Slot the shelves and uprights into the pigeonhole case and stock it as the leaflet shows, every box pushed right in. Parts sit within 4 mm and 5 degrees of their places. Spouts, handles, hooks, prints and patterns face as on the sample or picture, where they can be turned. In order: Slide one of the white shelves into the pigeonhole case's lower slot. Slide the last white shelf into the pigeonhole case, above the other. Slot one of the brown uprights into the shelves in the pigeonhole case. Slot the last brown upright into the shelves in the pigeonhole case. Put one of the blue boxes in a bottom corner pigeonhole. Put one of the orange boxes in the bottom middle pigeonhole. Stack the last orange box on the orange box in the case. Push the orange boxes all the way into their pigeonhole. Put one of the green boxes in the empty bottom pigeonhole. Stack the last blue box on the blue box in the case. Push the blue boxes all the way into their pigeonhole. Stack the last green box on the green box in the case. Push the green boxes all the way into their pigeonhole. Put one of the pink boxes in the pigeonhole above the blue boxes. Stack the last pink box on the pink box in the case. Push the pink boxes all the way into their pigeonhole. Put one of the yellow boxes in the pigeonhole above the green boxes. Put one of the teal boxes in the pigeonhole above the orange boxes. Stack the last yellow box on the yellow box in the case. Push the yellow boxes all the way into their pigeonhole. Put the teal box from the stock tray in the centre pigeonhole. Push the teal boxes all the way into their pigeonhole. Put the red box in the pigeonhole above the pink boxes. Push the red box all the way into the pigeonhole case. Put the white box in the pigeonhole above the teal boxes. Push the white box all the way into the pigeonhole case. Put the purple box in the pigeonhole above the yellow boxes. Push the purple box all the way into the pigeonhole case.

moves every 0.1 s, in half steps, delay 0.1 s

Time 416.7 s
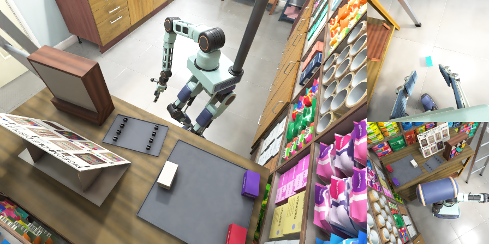C555 R462813530466594498496500600070e496660550

R500540500e500542500
R500542500e500542500
R500540500e500542500
R500538500e500540500
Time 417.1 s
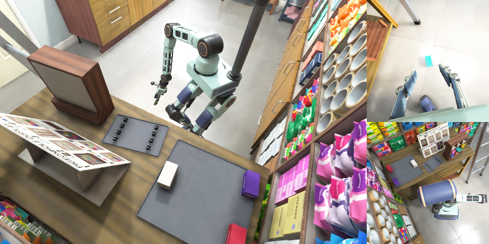C555 R461822530466594498496500600070e496669549

R500538500e500540500
R500540500e500540500
R500540500e498540499
R500536500e498536499
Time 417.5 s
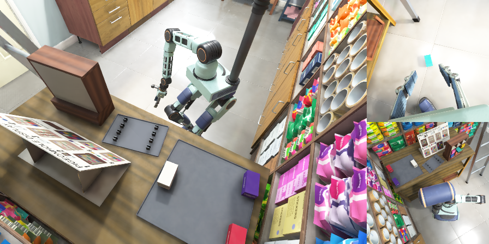C555 R461830530466594498496500600070e496678550

R500528500e499530502
R500516500e499518502
R500506500e499506502
hold
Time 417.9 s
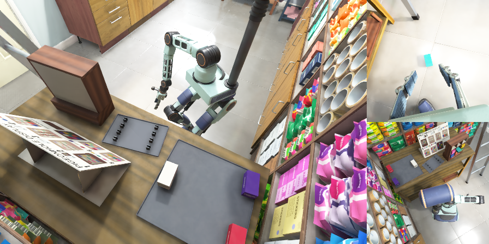C555 R462835529466594498496500600070e495684550

hold
hold
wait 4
R490506497
R479514493501502498500
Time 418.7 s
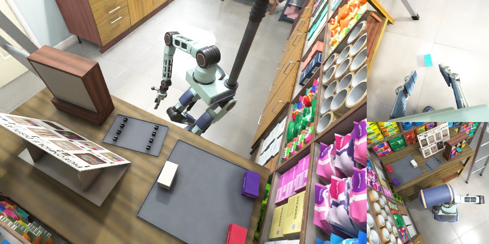C555 R461836530466594498496500600070e495684550

R465522489501504494500
R454528488501504494500
R460524489500504496500
R474516492500502496500
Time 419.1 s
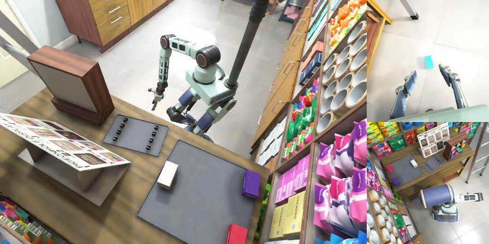C555 R454840528469595499498500600070e488687543

R488508498501502498500
hold
R500500500
hold
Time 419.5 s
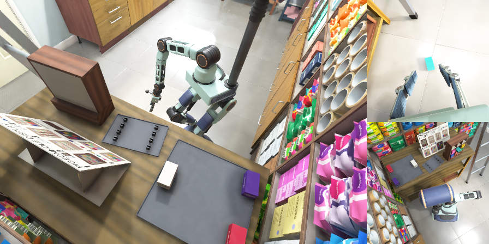C555 R451842527471596500499500600070e484688539

hold
R500506500
R500516500e502516501
R500528500e501528503
R500536500e501536503
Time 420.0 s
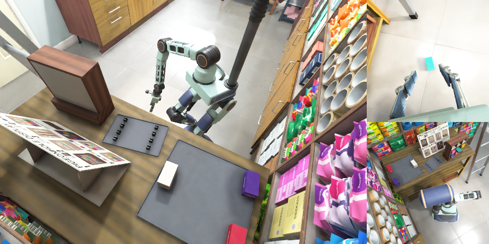C555 R451844527470596500499500600070e485690539

R500544500e500544500
R500552500e501552498
R500554500e501554498
R500548500e503548499
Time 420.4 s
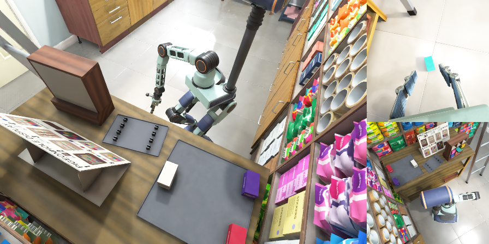C555 R451854527471596500499500600070e485700539

R500542500e500542500
R500540500e500540500
R502540501e500538500
R500538500e500538500
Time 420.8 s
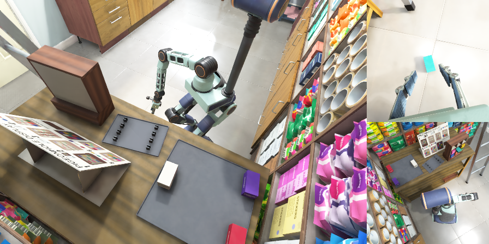C555 R451863527470596500499500600070e485710539

R500540500e500540500
R500538500e500538500
R500536500e500536500
R500534500e500534500
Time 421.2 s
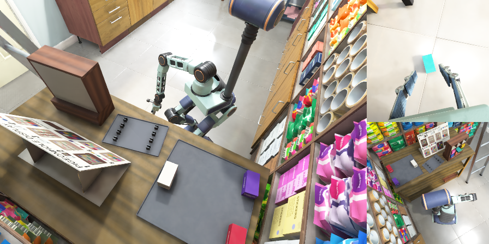C555 R451872527470596500499500600070e485718539

R500536500e500536500
R500538500e500536500
R500538500e500538500
R500536500e500536500
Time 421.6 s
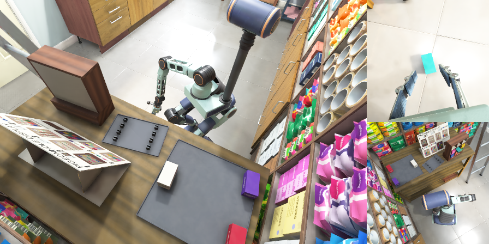C555 R451880527470596500499500600070e485726539

R500534500e499534502
R500538500e499538502
R500542500e499542502
R500536500e499536502
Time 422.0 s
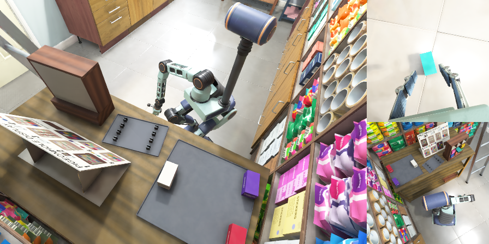C555 R451888527470596500499500600070e485734539

R500526500e499526502
R499516502e499516502
hold
hold
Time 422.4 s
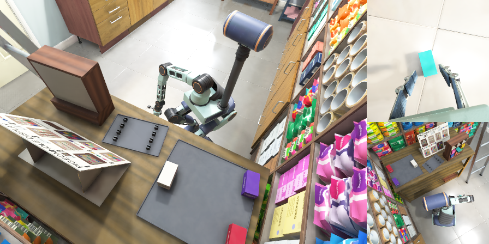C555 R451894527470596500499500600070e485740539

hold
hold
hold
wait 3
R504516500
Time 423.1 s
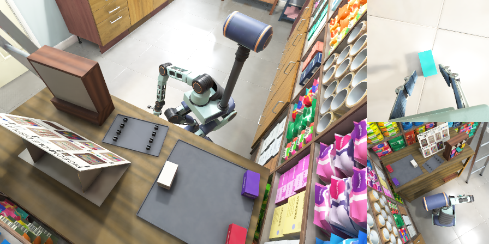C555 R451894527470596500499500600070e485740539

R508530502
R507544504
R502550504
R502550501
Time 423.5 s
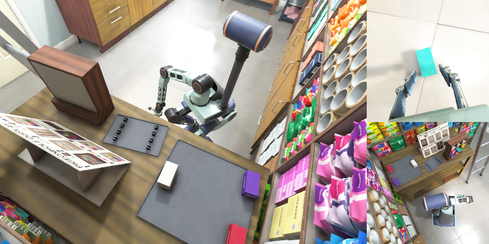C555 R452901527471596500499500600070e487746538

R500544500500500500500
R500530500
R498514499
hold
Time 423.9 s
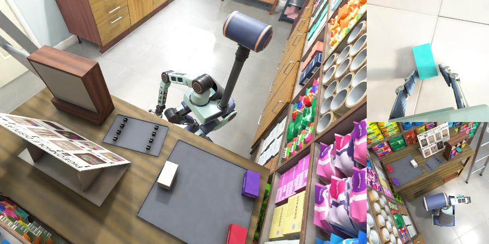C555 R452909527471596500499500600070e489756536

hold
R500500500500500500480
hold
hold
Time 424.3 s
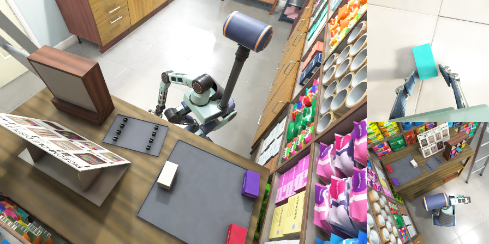C555 R452910527471596500499500600068e489756535

hold
hold
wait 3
R502498501
R502494501e500494500
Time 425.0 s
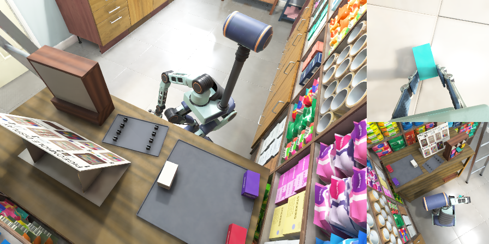C555 R452910527471596500499500600052e489756535

R500486500e500486500
R498480499e501480498
R500474500e500474500
R500466500e500466500
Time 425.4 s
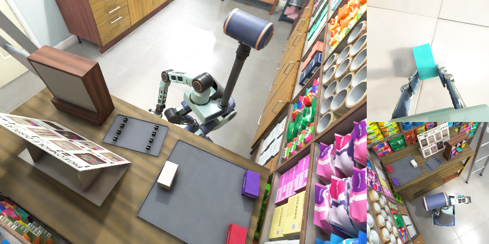C555 R452906527471596500499500600052e489753536

R500460500e500460500
R499454502e499454502
R500450500e496450502
R500452500e498452503
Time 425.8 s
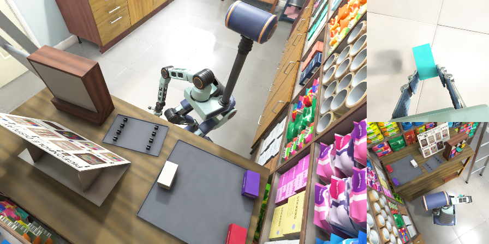C555 R452897527471596500499500600052e489745536

R500456500e499456502
R500460500e500460500
R500460500e500460500
R500462500e503462499
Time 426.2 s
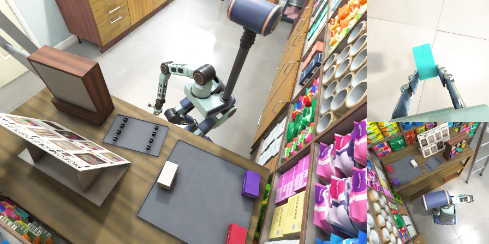C555 R452887527471596500499500600052e489734536

R500458500e502458501
R500458500e500460500
R500458500e500458500
R500460500e500460500
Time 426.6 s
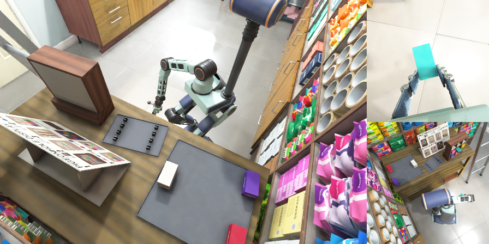C555 R452878527471596500499500600052e489726536

R500460500e500460500
R500462500e502462501
R500462500e502462501
R500462500e500462500
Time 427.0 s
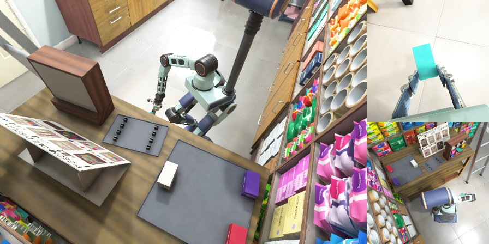C555 R452869527471596500499500600052e489717536

R500460500e500460500
R499460502e500460500
R500460500e500460500
R500460500e500460500
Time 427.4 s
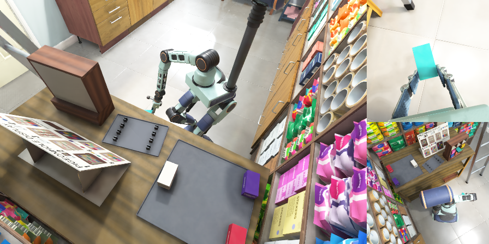C555 R452861528471596500499500600052e489708536

R500460500e502460501
R500462500e502462501
R500462500e500462500
R500460500e500462500
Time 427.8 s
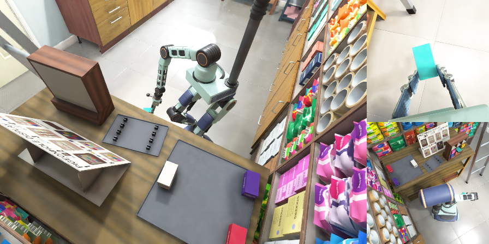C555 R452853527471596500499500600052e489700536

R500458500e500458500
R500458500e500458500
R500460500e500460500
R500460500e502460501
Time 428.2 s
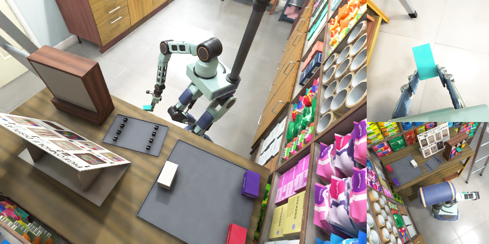C555 R452843527471596500499500600052e489691536

R500460500e502460501
R500460500e500460500
R500462500e500462500
R500460500e500460500
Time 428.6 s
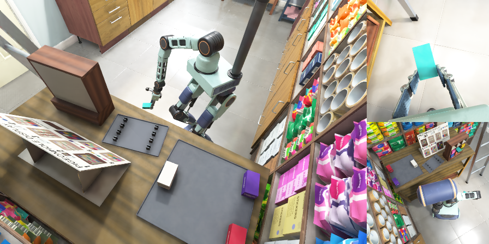C555 R452835527471596500499500600052e489682536

R500458500e502458501
R500458500e502458501
R500458500e500458500
R500458500e500458500
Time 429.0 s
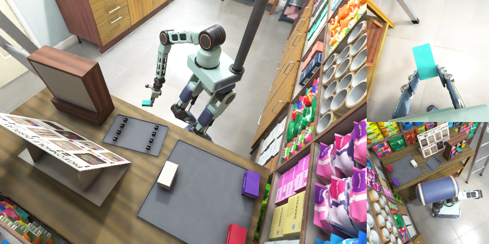C555 R452826527471596500499500600052e489674536

R500460500e501460498
R500466500e504466498
R500474500e504474498
R500480500e503480499
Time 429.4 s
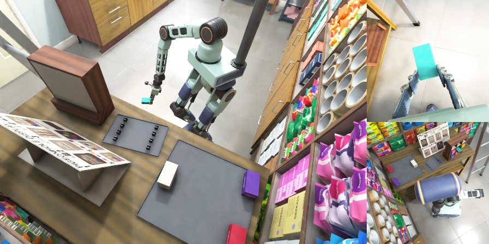C555 R452818527471596500499500600052e489665536

R500486500e500488500
Re500494500
hold
hold
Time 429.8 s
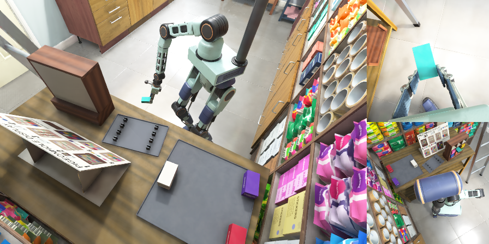C555 R452816527471596500499500600052e489662535

R499482497504498500500
R499462495511496501500
R497438485521494503500e439436470
R497418468528494504500e422424446
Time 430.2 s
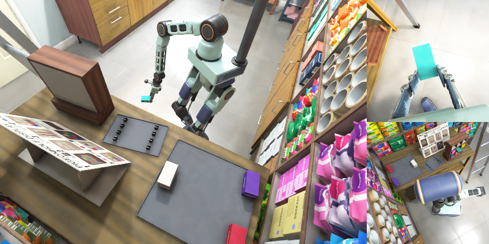C555 R452811527470595505497494600052e486658534

R495410453529492505500e412422415
R488410440529492505500e417432395
R481410436530492503500e428434388
R476410440529492503500e444438392
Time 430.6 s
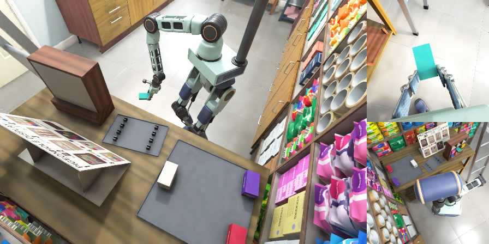C555 R450791516466591523492473596052e469642519

R473408446526490503500e459438403
R472404449525490505500
R470402453522490506500
R469402457519488504500e488426424
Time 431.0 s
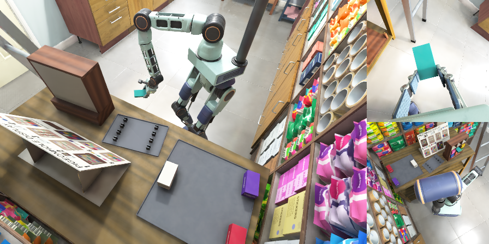C555 R445771505461584537486455588052e459628498

R470404460517488503500e496420442
R470402460514488503500
R469400462510486503500
R470402464508484502500e517410466
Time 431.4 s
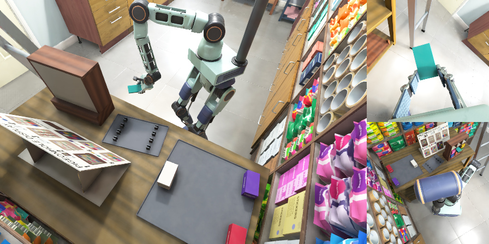C555 R438750497455579542479445581052e458611484

R469402466505484503500e525408477
R469402466503482502500e532404484
R469398466500480500500e542396492
R469402466497480498500e551396499
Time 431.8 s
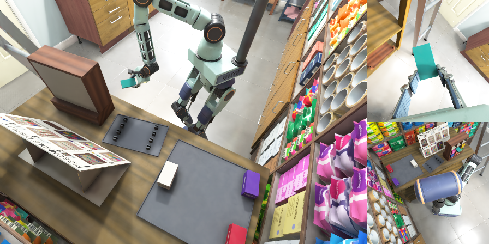C555 R432728490449577538470442576052e463590478

R469400466495478497500e561396507
R471402467491476495500
R469400466490474494500
R470402469489472491500
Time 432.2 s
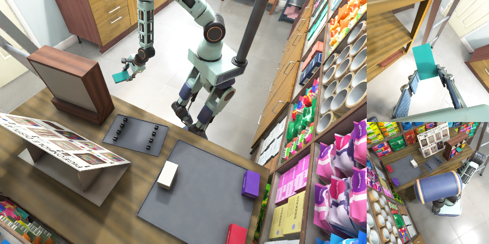C555 R425707482446581525455448572052e476567479

R468404468486472488500
R469404466485472487500
R471414465486476488500
R473422466486476488500
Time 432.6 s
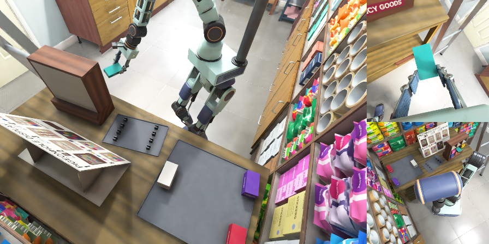C555 R418686475450587505436460566052e494550478

R472424464486476485500
R472420464486476480500
R473418462488474477500
R472420464488474477500
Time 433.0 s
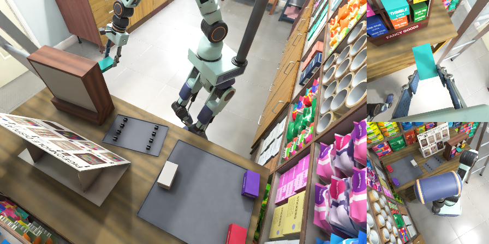C555 R412669467462592488421475556052e503545466

R473426459489474475500
R474438453492476474500
R477454452494480478500
R482474462495486485500
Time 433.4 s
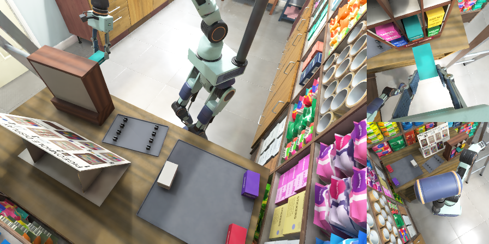C555 R405653458484596476409495541052e498548465

R491490476495492493500
R495498488498496496500
hold
R501500498
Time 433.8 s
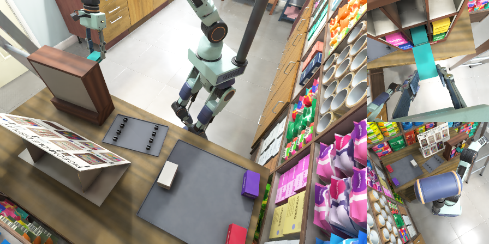C555 R403651454491596474407501536052e492552464

hold
hold
hold
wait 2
R494502487
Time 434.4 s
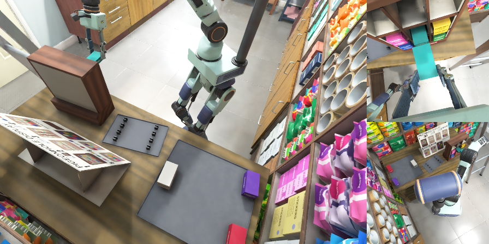C555 R404651454491596473407501536052e493552464

R489502471
R484506452499500502500
R476504440
R475504435
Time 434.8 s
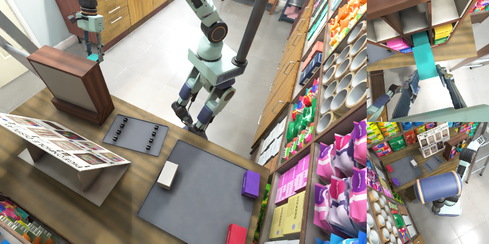C555 R401652448490596473407500536052e491554462

R476502433
R477502436
R476500440
R481504452
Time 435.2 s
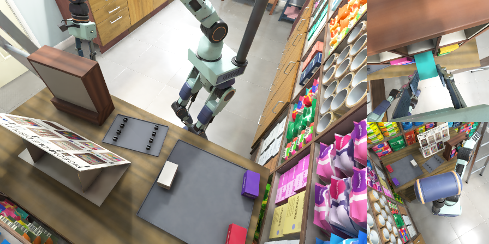C555 R396653434490596473407500536052e487559456

R488506468
R494508483
R499510495
hold
